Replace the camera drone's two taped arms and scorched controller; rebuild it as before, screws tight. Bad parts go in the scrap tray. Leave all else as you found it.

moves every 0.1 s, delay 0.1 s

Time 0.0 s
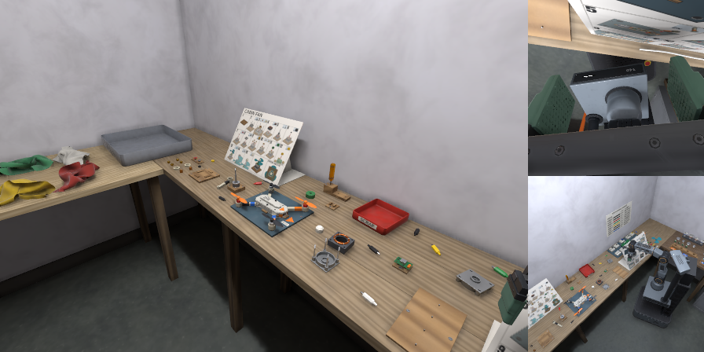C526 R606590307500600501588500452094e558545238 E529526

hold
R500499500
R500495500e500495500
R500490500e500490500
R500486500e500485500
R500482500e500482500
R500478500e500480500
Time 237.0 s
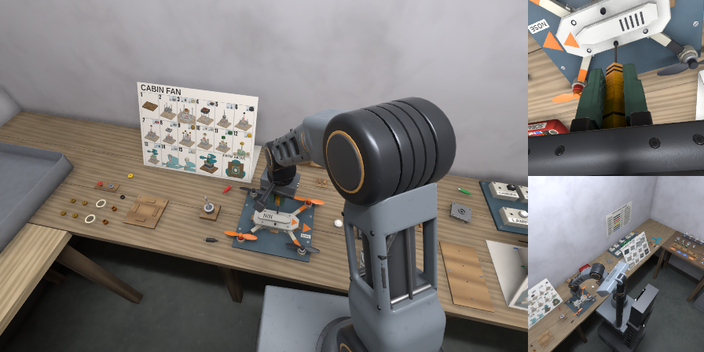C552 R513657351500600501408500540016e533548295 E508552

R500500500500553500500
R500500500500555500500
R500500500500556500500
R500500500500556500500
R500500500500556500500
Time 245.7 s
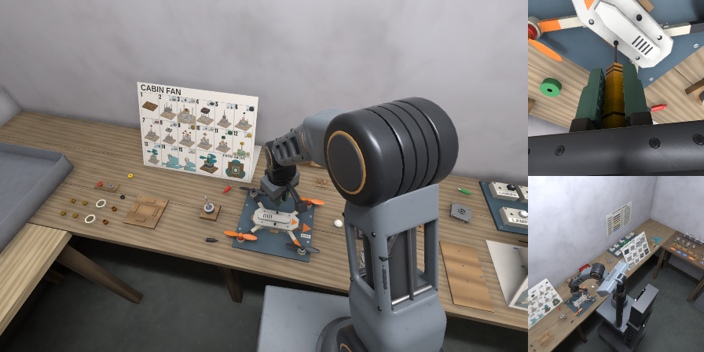C552 R513657351499600501427500431016e533547294 E508552

R500500500500447500500
R501500500500447500500
R500500500500446500500
R500500500500446500500
R500500500500446500500
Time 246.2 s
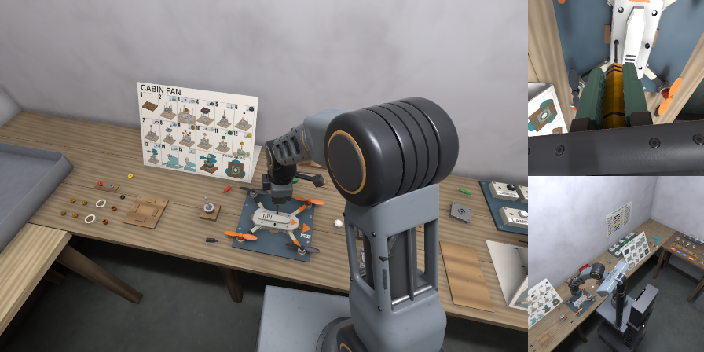C552 R513657351499600501517501401016e533548294 E508552

R500500500500446500500
R499500500500446500500
R499499500500446500500
R500499500500446500500
R501500500500446500500
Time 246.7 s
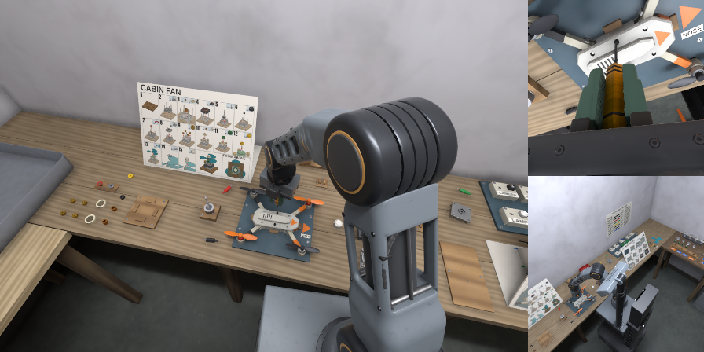C552 R512657351499600501592501462016e533548295 E508552

R501500500500446500500
R500500500500446500500
R500501500500450500500
R500503499500469500500
R500504500501489500500
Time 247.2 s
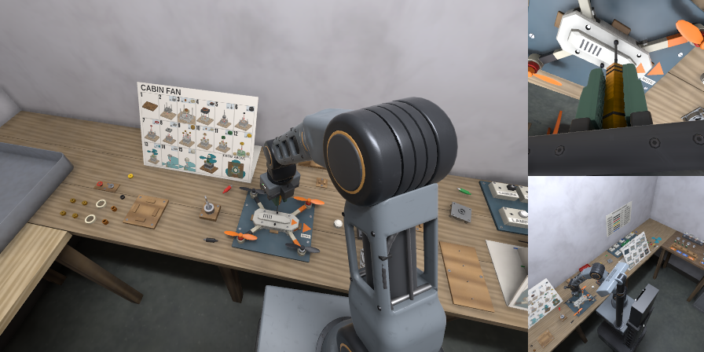C552 R512657351499600500583500556016e533548295 E508552

hold
R500500500500500500500
hold
hold
R501500500500522500500
R500500500500544500500
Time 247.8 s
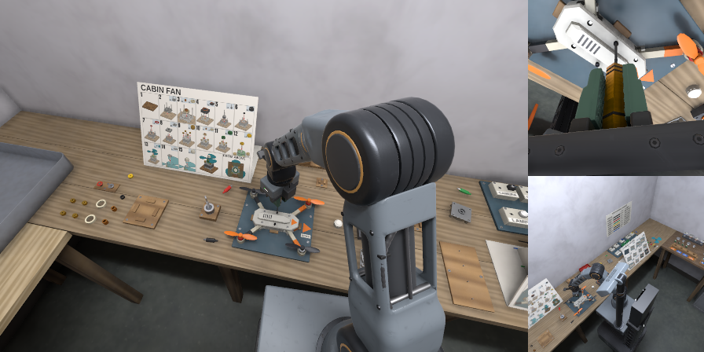C552 R512658351499600501579500561016e533548295 E508552

R500500500500552500500
R500500500500552500500
R500500500500553501500
R500500500500553501500
R500500500500553500500
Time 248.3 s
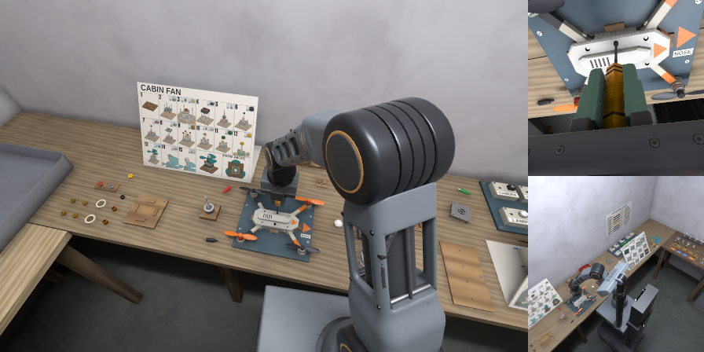C552 R513658351499600501595501469016e533548295 E508552

R500500500500553500500
R500500500500553500500
R500500500500553501500
R501500500500553500500
R501500500500553500500
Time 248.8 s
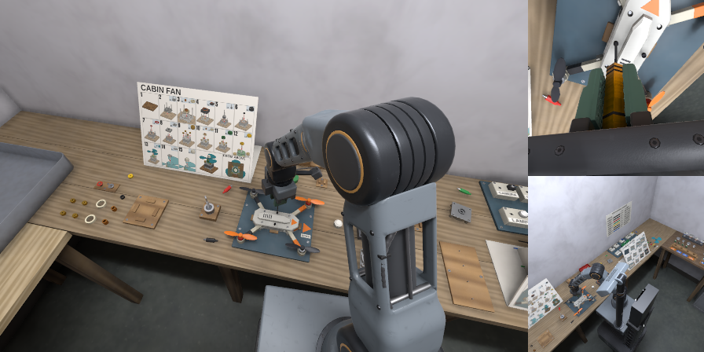C552 R513658351499600501527501404016e533548295 E508552

R500500500500553500500
R500500500500549500500
R500498500
R500496500500499500500
R500496501500473500500
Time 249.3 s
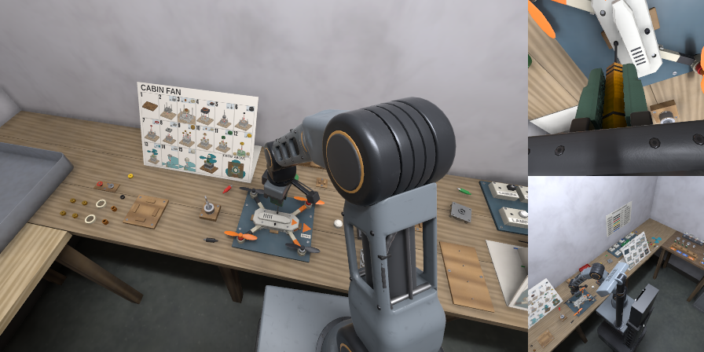C552 R513657351500600501457501410016e533548295 E508552

R500497501501455500500
R500499500500448500500
R500500500500447500500
R500501500500446500500
R500500500500446500500
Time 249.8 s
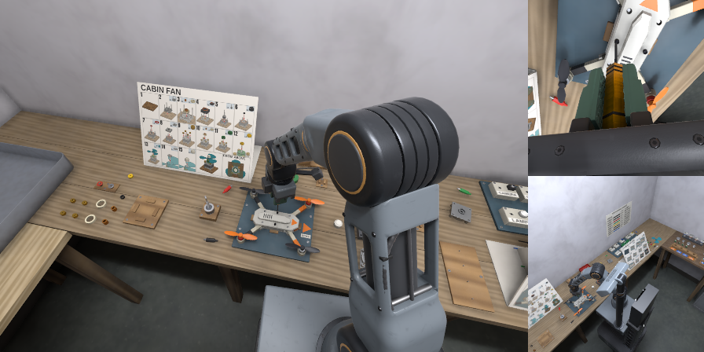C552 R513657351499600501540501408016e533548294 E508552

R500500500500446500500
R499500500500446500500
R500500500500446500500
R500499500500446499500
R500499500500447499500
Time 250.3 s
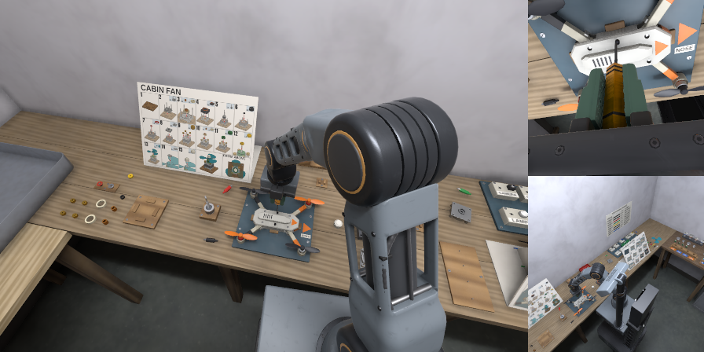C552 R513657351499600501599501485016e533548295 E508552

R500500500500447500500
R500500499500446500500
R500500499500446500500
R500500500500446500500
R501501500500449500500
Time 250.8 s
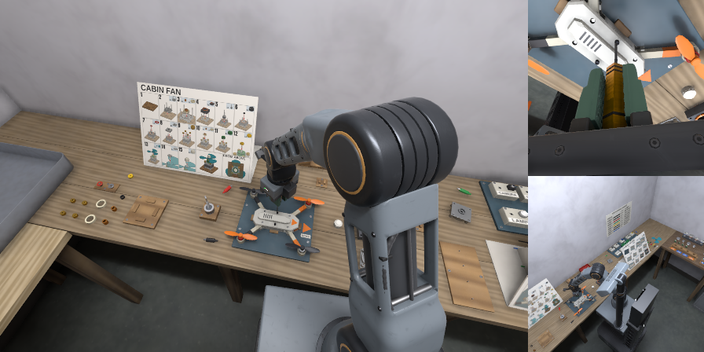C552 R512657351500600501566500575016e533548294 E508552

R501502500500468500500
R500503500
R500503500
R500501500500500500500
R500500500
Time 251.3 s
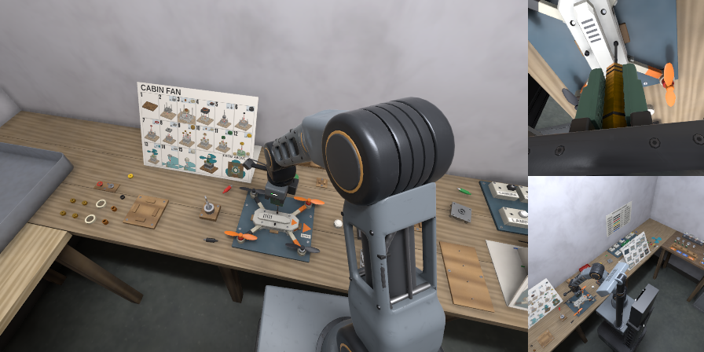C552 R513658351500600501533499594016e533548295 E508552

hold
R500500500500504500500
R500500500500524500500
R500500500500545500500
R499500500500556500500
R500500500500558500500
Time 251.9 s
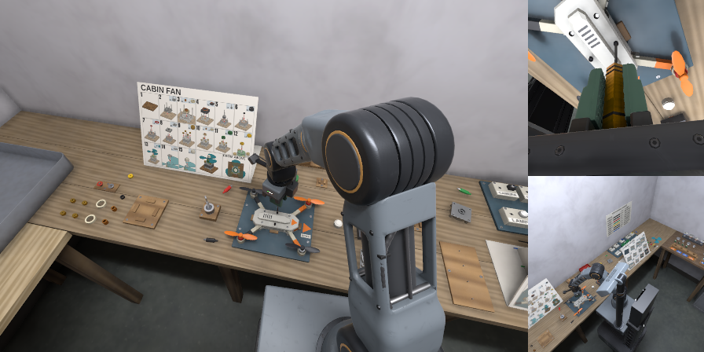C552 R513658351500600501563500577016e533548295 E508552

R500500500500558501500
R500500501500558501500
R500500501500558500500
R500500500500558500500
R500500500500559501500
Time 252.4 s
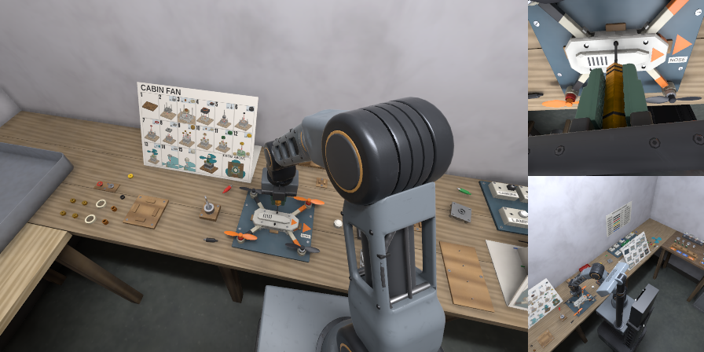C552 R512658351500600500598500481016e533548295 E508552

R500500500500559501500
R500500501500559500500
R499500500501558500500
R499500500501559501500
R499500501501557501500
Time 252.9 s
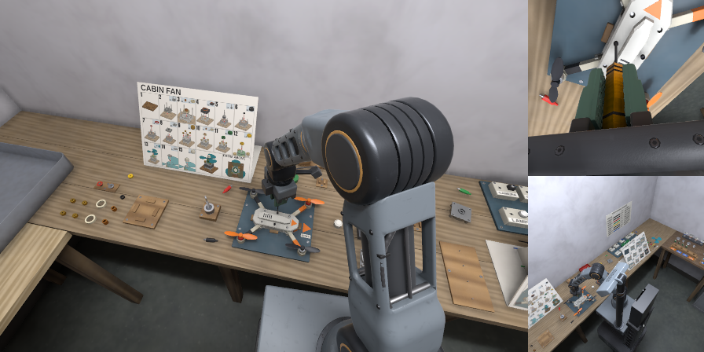C552 R513658351500600501529501404016e533548295 E508552

R500500501500545501500
R500500501500530501500
R500500500501516500500
R499500500501507500500
hold
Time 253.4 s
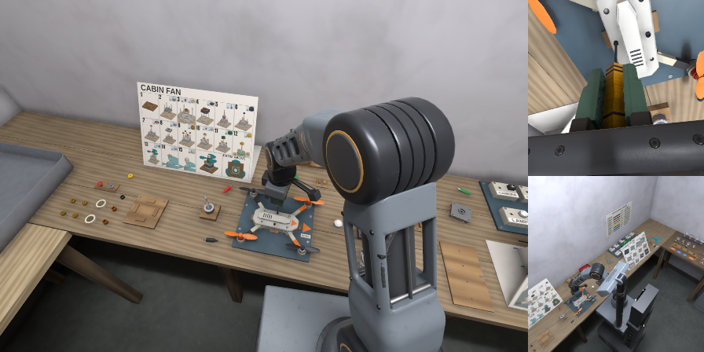C552 R513658351499600501462501408016e533548295 E508552

R500500501
R500500501500498501500
R500500501500482500500
R500500501501468500500
R500500500501475500500
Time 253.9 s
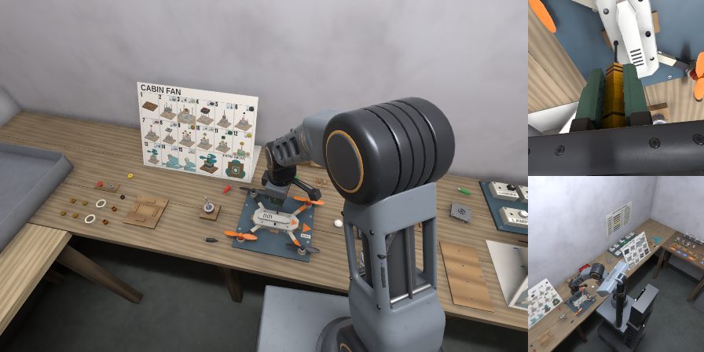C552 R513658351499600501470500405016e533548295 E508552

hold
R500498500
R500496500500500500500
hold
hold
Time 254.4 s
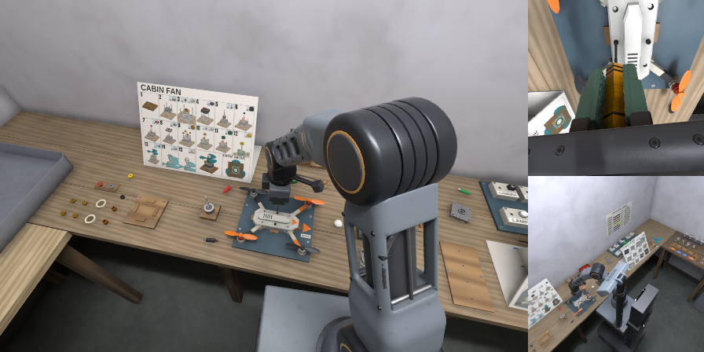C552 R513657351499600501492501400016e533548295 E508552

hold
R500502500
R500503500
R500503500
hold
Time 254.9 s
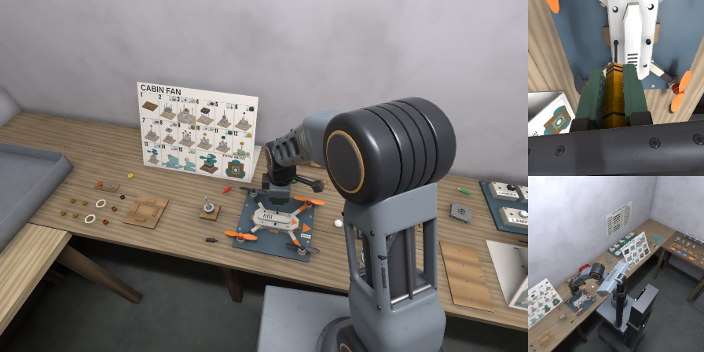C552 R513658351499600501492501400016e533548295 E508552

hold
R500500501500496500500
R500500501500491500500
R500500501500493500500
hold
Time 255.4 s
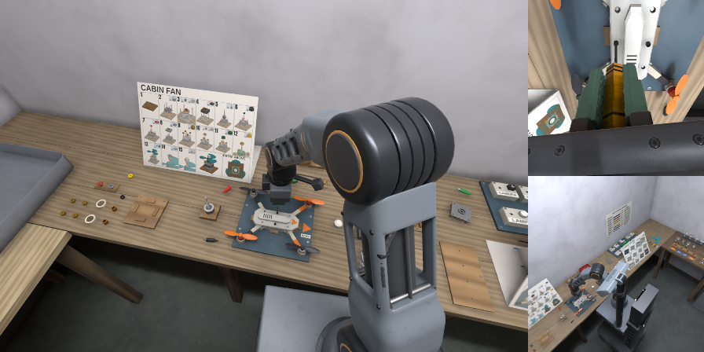C552 R513658351499600501500501400016e533548295 E508552

R500498500
R500496500
hold
hold
hold
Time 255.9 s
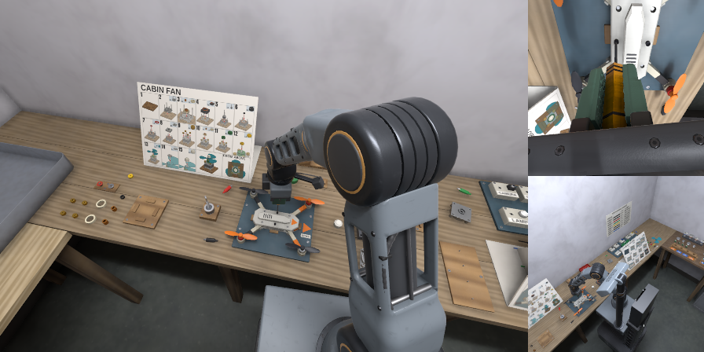C552 R513657351499600501500501400016e533548295 E508552

R500496500
R500492500500496500500
R500492500500478500500
R500496498500458500500
R499498497500448500500
R499498496500447500500
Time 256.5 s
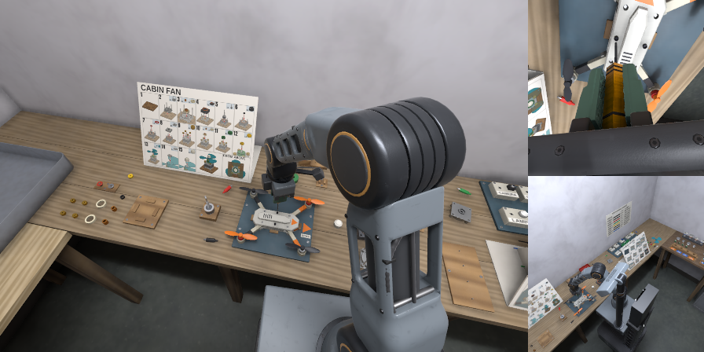C552 R513654351499600501532501405016e533547293 E508552

R499498495500447500500
R499499495500446500500
R499499494500446499500
R499499494500446499500
R499499495500447500500
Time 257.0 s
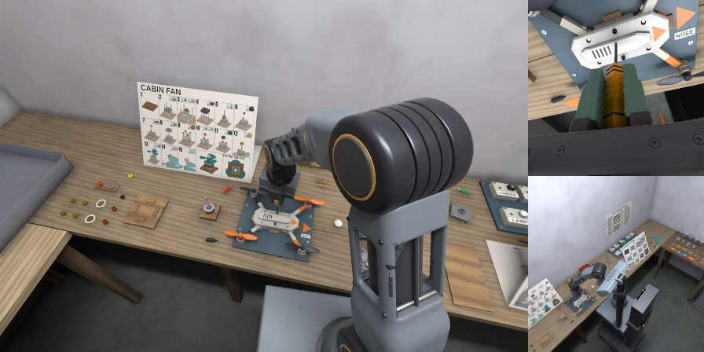C552 R512654349500600501597501476016e533546291 E508552

R499499495500447500500
R499499495500446500500
R499499495500446500500
R500499495500447500500
R500500495500447500500
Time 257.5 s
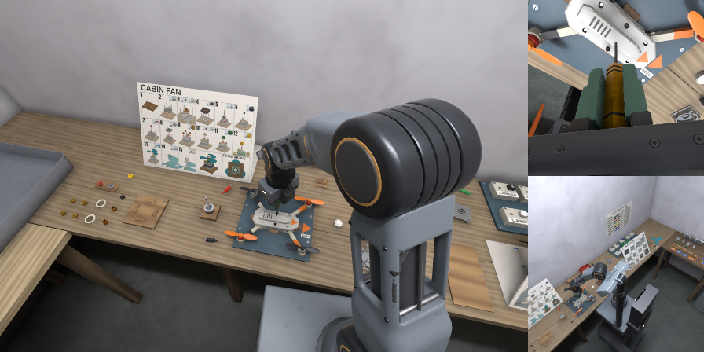C552 R511653346499600501573500569016e534544289 E508552

R499500495500446500500
R499499496500446500500
R499499496500446499500
R499499496500446499500
R499500497500446500500
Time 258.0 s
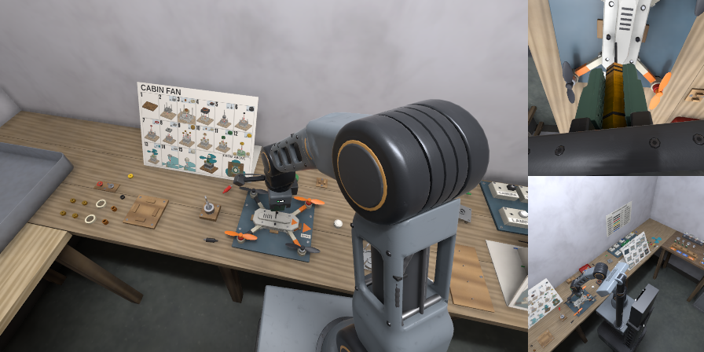C552 R511653343500600501482499598016e533544288 E508552

R500500497500447500500
R500500497500447500500
R499499497500446500500
R499499498500446500500
R500500498500450500500
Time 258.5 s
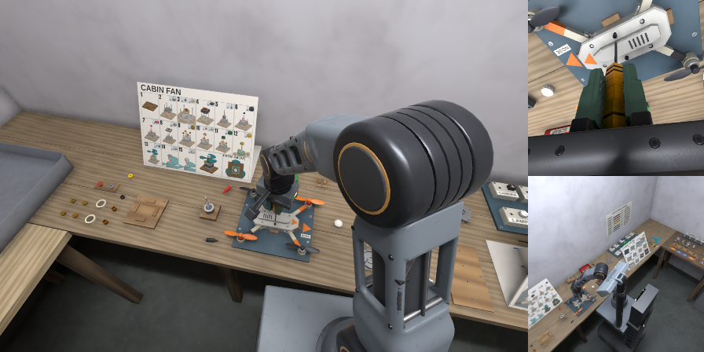C552 R510653342500600501407500537016e534543287 E508552

R500500499500469500500
R500500499500489500500
R500499500500498500500
hold
hold
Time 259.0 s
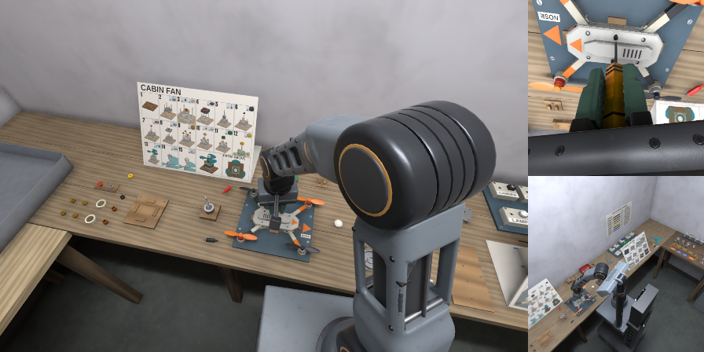C552 R510653341500600501401500490016e534543286 E508552

R501506500500505501500
R501511500500510501500
R501510500500508500500
R500505500
R500503500
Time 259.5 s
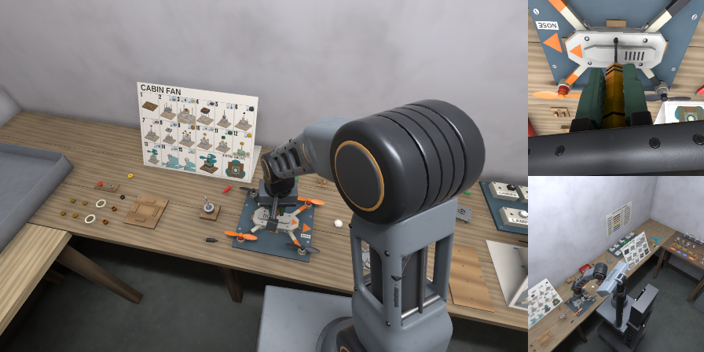C552 R511656341499600501400499499016e533544288 E508552

R500503500
R500502500
hold
hold
R501501500500524500500
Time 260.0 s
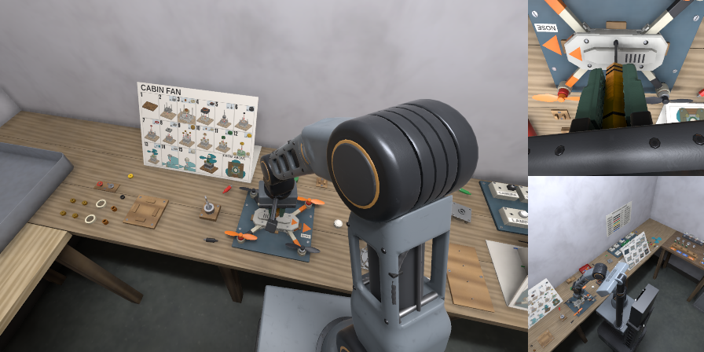C552 R511657341499600501400499499016e533545289 E508552

R501501500500548500500
R501501500500558500500
R500501500500559500500
R500501500500559500500
R500501500500559500500
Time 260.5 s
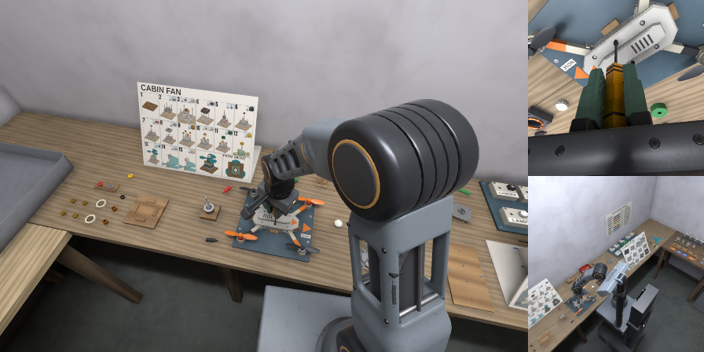C552 R511657341499600501429499570016e533544289 E508552

R500501500500559500500
R500501500500558500500
R500501500500558500500
R500501501500559500500
R500501501500559500500
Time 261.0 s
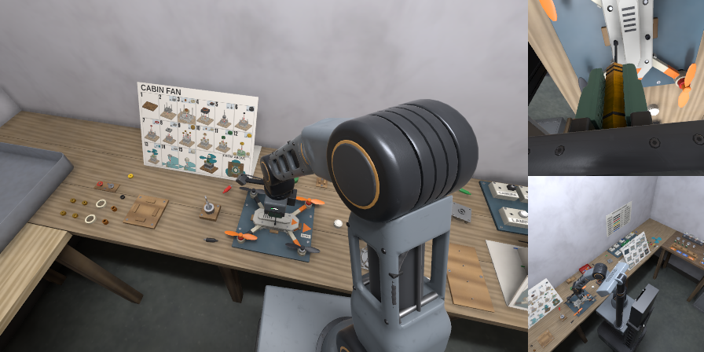C552 R511657341500600501530499596016e533544289 E508552

R500501501500559500500
R500501500501559500500
R500501500501559500500
R500501501500559500500
R500501501500559501500
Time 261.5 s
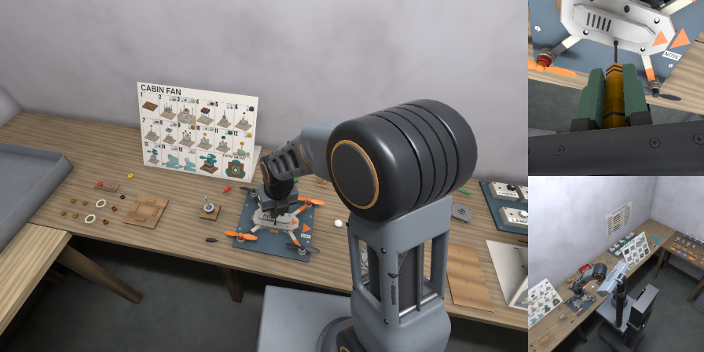C552 R510657341500600501599500517016e532545289 E508552

R500501501500558500500
R500501501501558500500
R500501501501559500500
R500501501501559500500
R500501501500559500500
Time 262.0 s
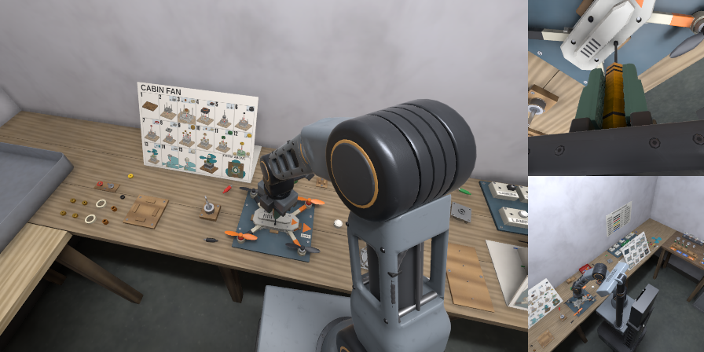C552 R510657341500600501561501420016e532545289 E508552

R500500501500559500500
R501501501501559500500
R501501500501558500500
R500501500500558500500
R500500501500554500500
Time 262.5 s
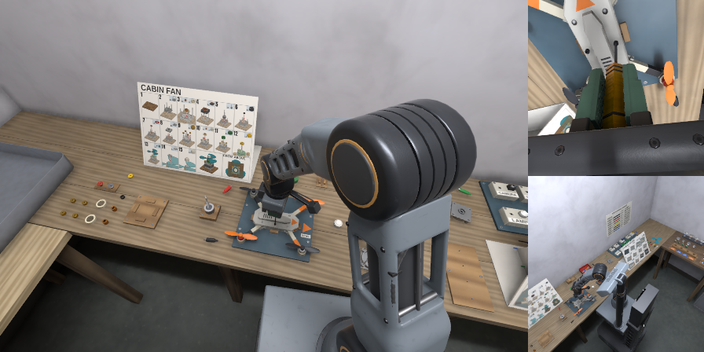C552 R511657341499600501457500410016e533545289 E508552

R500498500500530500500
R500496500500500500500
R500496500501471500500
R500498500501451500500
R500500500500442500500
